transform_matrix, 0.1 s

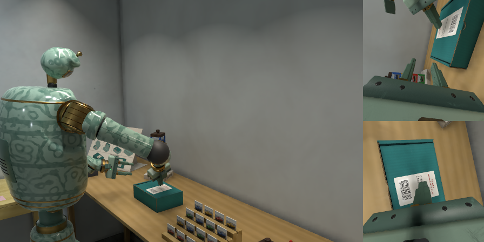R 519 -96 864, 35 39 -85, 93 -9 35, 0. L 436 51 920, 91 -35 -23, -23 4 -97, 40. Base. Camera -447 -1381 1459, 65 74 -17, 75 -66 -1
right matrix: -0.060 0.934 0.353 0.519 0.917 -0.087 0.388 -0.096 0.393 0.347 -0.851 0.864; gripper: 0.000
left matrix: -0.347 -0.231 0.909 0.436 -0.937 0.037 -0.348 0.051 0.047 -0.972 -0.229 0.920; gripper: 0.040
base: 0.000 0.000 0.000

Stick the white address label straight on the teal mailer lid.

right matrix: -0.061 0.935 0.349 0.518 0.917 -0.086 0.389 -0.096 0.394 0.344 -0.852 0.855
left matrix: -0.345 -0.228 0.911 0.441 -0.938 0.035 -0.346 0.077 0.047 -0.973 -0.226 0.933
